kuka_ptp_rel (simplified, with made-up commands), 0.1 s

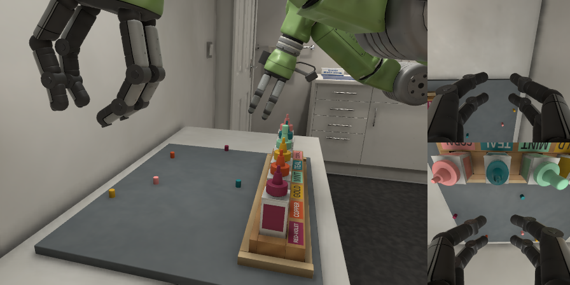R joints -13 -35 82 82 125 137 48, 476 -120 199, 36 3 -93, -3 100 2, 36, tips 18 -26 146, 18 26 147, -18 26 146, -18 -26 147. L joints 20 18 77 31 122 146 -75, 596 383 297, 23 8 -97, 97 4 24, 33, tips 18 24 147, 18 -24 147, -18 -24 146, -18 24 147. Torso joints 754. Base. Camera 403 651 355, 23 -92 -31, -97 -25 2

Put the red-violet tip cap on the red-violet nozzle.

R: PTP_REL {A1 3.72, A2 3.90, A3 -1.61, A4 -4.00, A5 2.19, A6 -0.94, A7 -2.70}
R: GRIP(35.8)
L: PTP_REL {A1 0.00, A2 -0.04, A3 0.05, A4 0.01, A5 -0.02, A6 0.02, A7 -0.02}
L: GRIP(33.4)
